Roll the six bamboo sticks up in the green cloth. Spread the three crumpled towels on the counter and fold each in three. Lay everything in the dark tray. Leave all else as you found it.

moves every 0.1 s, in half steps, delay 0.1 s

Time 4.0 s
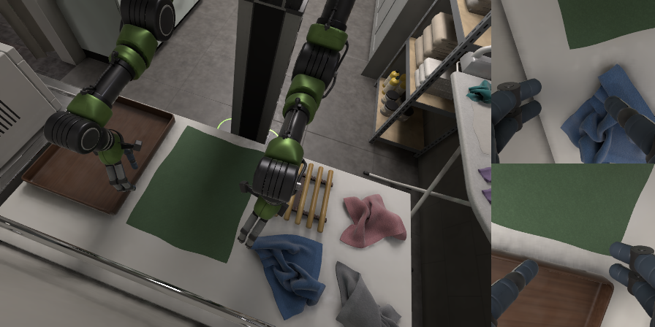C560 R433666329522594474513471405058t500463645i512538646m488538646e451592408 L522658289476588459559547566053t500536646i512465647m488465647e556601382

R523492502480464495500t500498500i500500501m500500501 L500502525498522492500t500488500i500512500m500512500
R522490505480462495500t500497500i500501500m500501500 L503502526500522492500t500495499i500504499m500504499
R520490505481462497500t500495501 L503502526500522494500t500484495i500513497m500513497
R518488506483462498500 L503502528500524494500t500497499i500503499m500503499
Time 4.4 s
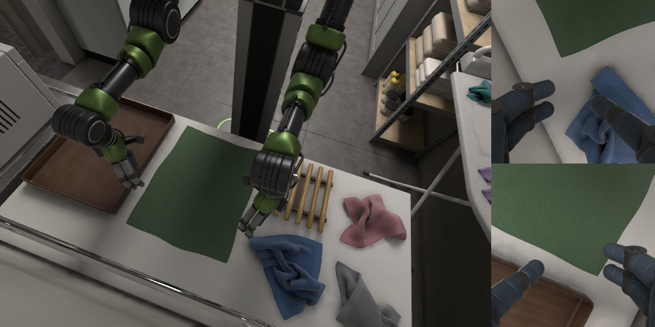C560 R437664329533589469536458417059t500461645i512537647m488537647e453597413 L522659294474589462570544556026t500521644i512478646m488478646e557603386

R519490508484462500500 L504502530500524494500t500486496i500511498m500511498
R517488510484460500500 L506502530500524492500t500504502i500498501m500498501
R518488514484460500500 L506500530500522492500
R517486518486460502500 L506502530500522492500
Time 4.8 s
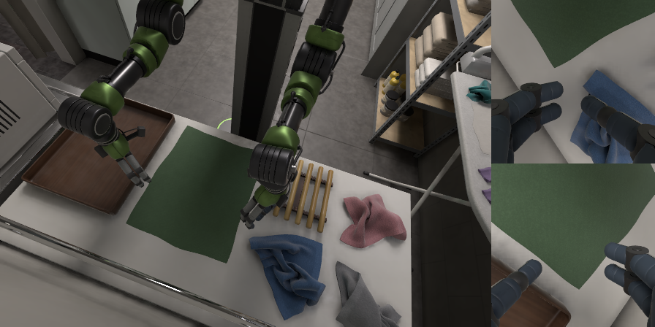C560 R440663330539587469552451430059t500461645i512538647m488538647e455601418 L523659298473590466579541546022t500520644i512480646m488480646e558605390

R518486520486462502500 L508500529500522492500i500498501m500498501
R519486524486462504500 L508502531502522491500
R517486525485460504500 L508500531502520491500
R515486527486460504500 L509500533502520491500
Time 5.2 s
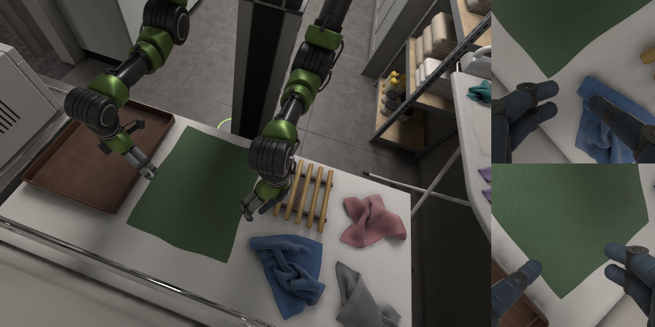C560 R443661334545585472568447449059t500461645i512538647m488538647e457605423 L524660303473592470586537535028t500523645i512478647m488478647e558608393

R512486528487460506500 L511500532502522491500
R510484530487460506500 L513498532502522491500
R509486533487460507500 L513498532502522491500
R509484533490460509500 L513498532502520491500
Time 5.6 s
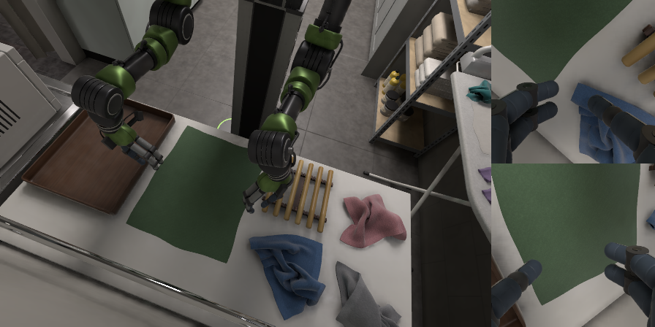C560 R445658340548585478581447474059t500461645i512538647m488538647e459608429 L526660310475593475592531522028t500523645i512478647m488478647e560610398

R507484535490462511500 L513498532504520491500
R507484535490462511500 L515498533504520491500
R505484536491460513500 L515496533504520491500
R506484538491460513500 L515498533504520491500
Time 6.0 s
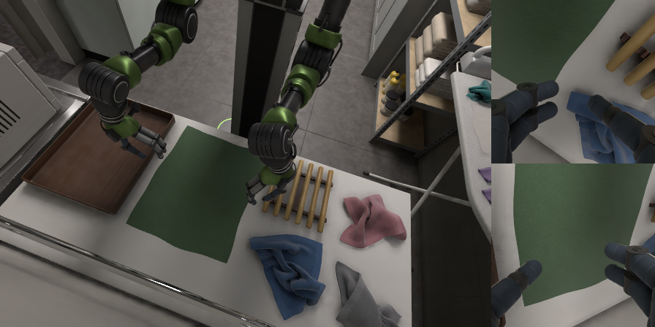C560 R446656345547587483587451495059t500461645i512538647m488538647e461611435 L528660315477595479596526513028t500523645i512478647m488478647e561611402

R504482538491460515500 L515498533504520491500
R502482539491462515500 L515496533504520491500
R498480540494462516500 L515496535503520489500
R496480540494462516500 L517494535505520488500
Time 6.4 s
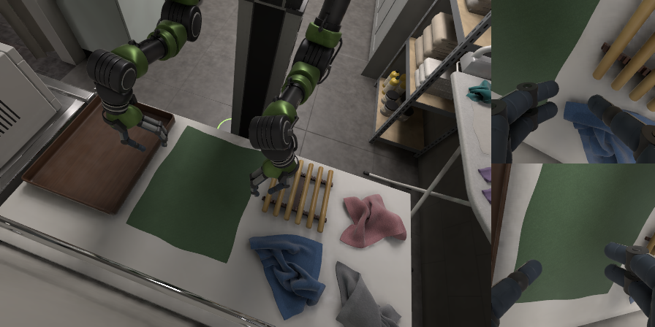C560 R446653352542590490590460518059t500461645i512538647m488538647e463614442 L531659320480597484598520501028t500523645i512478647m488478647e563613406

R494480541494462518500 L519494534505518488500
R492480541494462518500 L521494534506518490500
R492478541495464520500 L521492534506518490500
R490476542495464520500 L522492536505518488500
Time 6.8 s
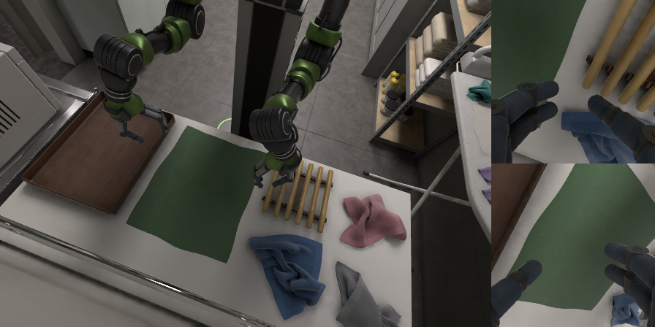C560 R444649360532595496586473543059t500461645i512538647m488538647e465615448 L535658327486599490599513489028t500523645i512478647m488478647e564614410

R488474542495464522500 L522492536505518488500
R488472542495464522500 L522492536505518488500
R486470543496466524500 L522492536505518488500
R486468541496466524500 L523490533505518488500
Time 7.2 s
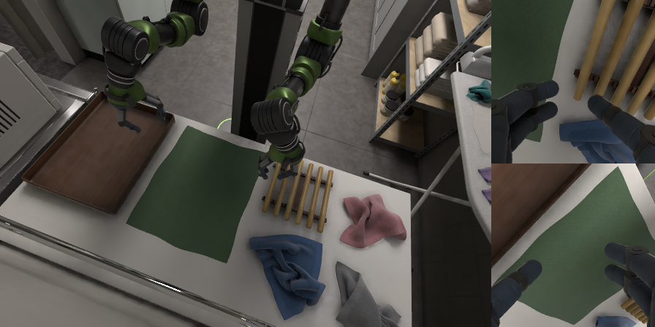C560 R442645366521598499579484559059t500461645i512538647m488538647e467617455 L538657332491599494598507480028t500523645i512478647m488478647e566616414

R484468541498468525500 L523490533507516488500
R483468538498470525500 L523488531508516490500
R484472533500472523500 L520490530506514490500
R488478526499478519500 L519492524504510493500
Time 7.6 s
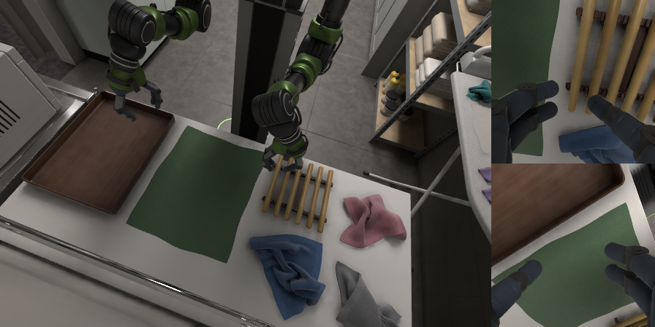C560 R438639373504600500566497575059t500461645i512538647m488538647e469618461 L543655338498600499595501470028t500523645i512478647m488478647e568616418

R492484519499486513500 L513494517503506495500
R497490511 L506496509501504498500
R498496507501498502500
hold
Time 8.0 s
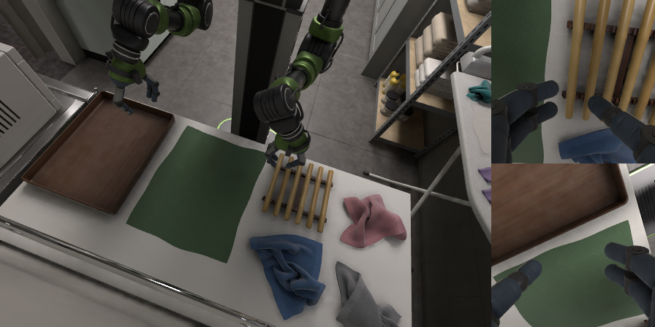C560 R437637375500600500563500578059t500461645i512538647m488538647e470618464 L544655340500600500595500467028t500523645i512478647m488478647e568617420

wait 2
R502498501
hold
L501498504
hold
L501498504
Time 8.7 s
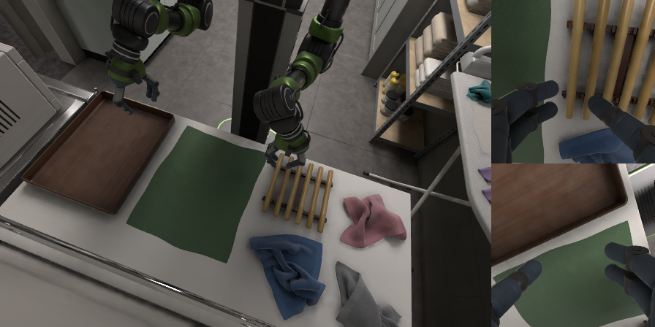C560 R437637375500600500563500577059t500461645i512538647m488538647e470618464 L544655340500600500595500467028t500523645i512478647m488478647e568617420

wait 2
R501502502 L502502501
R501514502e500516500 L502516501e499516498
R501534502e500534500 L501534502e499534498
R501552504e501548502 L501550502e499548498
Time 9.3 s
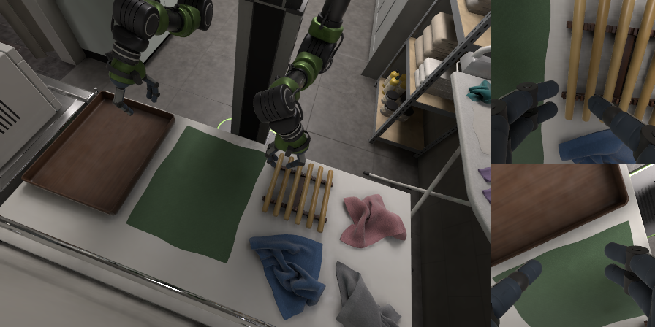C560 R437641375500600500563500577059t500461645i512538647m488538647e470620464 L544659340500600500595500467028t500523645i512478647m488478647e569619420

R501558502e501552504 L501558502e500552500
R501558502e501552504 L501558502e500550500
R501554502e500550500 L501554502e500550500
R501548502e499550498 L501548502e499550498
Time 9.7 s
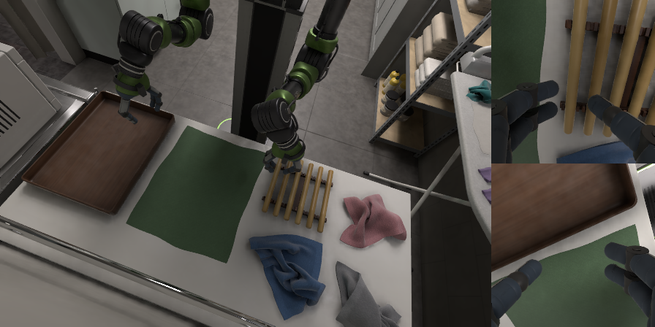C560 R437652375500600500563500577059t500461645i512538647m488538647e470629465 L544669340500600500595500467028t500523645i512478647m488478647e569628420

R501544502e499550496 L501544502e499550496
R501534502e498550492 L501536502e497550495
R501520502e498534492 Le497534497
hold
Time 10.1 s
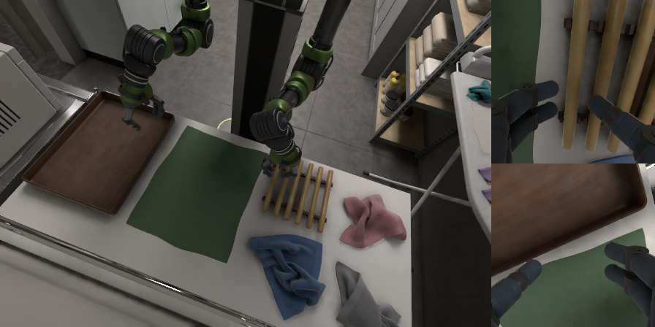C560 R437657375500600500563500577059t500461645i512538647m488538647e470638464 L544675340500600500595500467028t500523645i512478647m488478647e569637420

hold
hold
hold
hold
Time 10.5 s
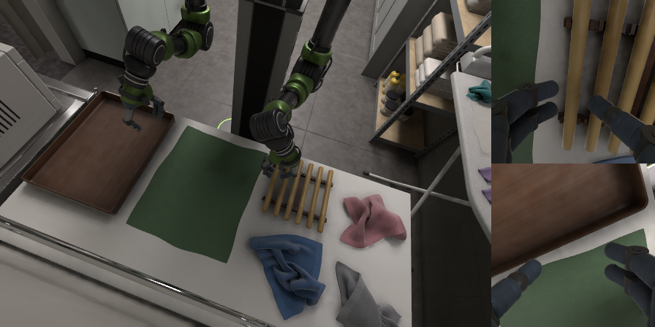C560 R437657375500600500563500577059t500461645i512538647m488538647e470638464 L544675340500600500595500467028t500523645i512478647m488478647e568637420

L501502502499500498500
L501502502498500494500t500495499i500504499m500504499
L499506502497500490500t500498500i500502500m500502500
L499508502494500487500t500493498i500506498m500506498
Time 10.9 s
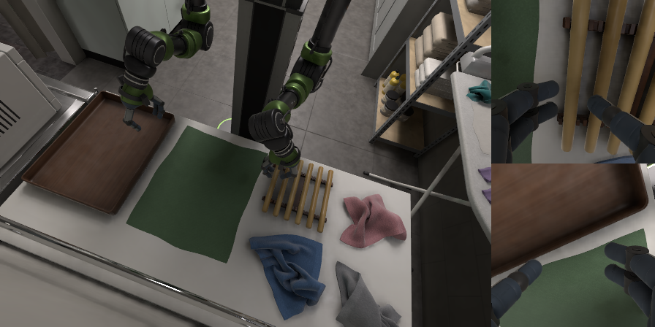C560 R437657375500600500563500577059t500461645i512538647m488538647e470638464 L544675340503600499594497467023t500520645i512480646m488480646e568637420

L497512503494500485500t500501500i500499500m500499500
L497516503493500483500t500501501i500499501m500499501
L497522503495500481500i500498501m500498501
L497528503495500481500
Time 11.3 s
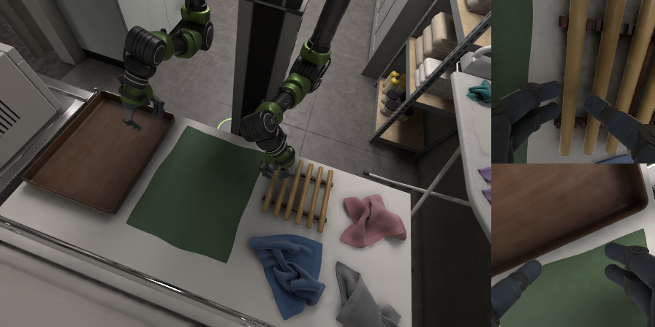C560 R437657375500600500563500577059t500461645i512538647m488538647e470638464 L543679340515599495593485468024t500521646i512480647m488480647e567637420

L497532503494500485500
L499534502496500491500
L501534502
R502498501 L502532501
